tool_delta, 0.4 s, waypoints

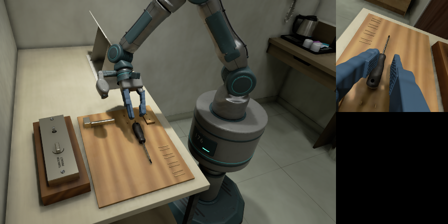R -68 553 710, 30 60 -74, -91 -4 -41, 26. Base. Camera 658, 7 59 80, 99 -11 0

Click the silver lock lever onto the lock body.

R490523480499474455499 B500500501
